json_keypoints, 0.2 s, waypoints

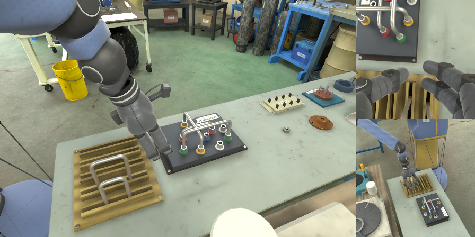R 783 -308 169, 30 15 -94, 16 -98 -11, 20, tips 0 -22 176, 15 21 178, -15 21 178. Camera 759 -699 562, 15 76 -63, 98 -20 -1
{"arm": {"points": [746.7, -326.1, 281.8, 779.5, -288.2, 171.0, 785.9, -327.7, 166.7], "thumb": [0.0, -22.0, 176.2], "index": [15.2, 20.7, 177.7], "middle": [-15.2, 20.8, 177.9]}}

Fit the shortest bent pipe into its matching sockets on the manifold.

{"arm": {"points": [662.9, -435.6, 261.4, 682.3, -356.0, 171.4, 687.8, -390.3, 151.2], "thumb": [0.0, -21.2, 176.4], "index": [15.2, 21.4, 178.0], "middle": [-15.2, 20.3, 178.1]}}
